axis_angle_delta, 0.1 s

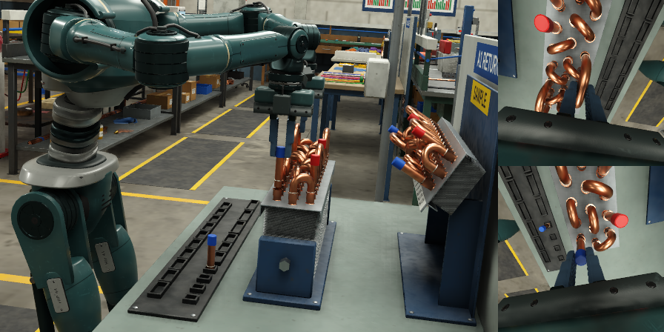R 471 -174 273, 0 0 -100, 100 0 0, 17. L 470 130 274, 0 0 -100, -100 0 0, 15. Base. Camera 626 -1542 536, -15 97 -21, 98 17 6

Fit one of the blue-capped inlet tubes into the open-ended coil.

right position: 0.0 0.0 -1.3; rotation: -0.56 -0.83 -0.02 0.2; gripper: 0.0
left position: 0.1 -0.1 -1.3; rotation: 0.14 -0.81 -0.57 0.1; gripper: 0.0
base: 0.0 0.0 0.0
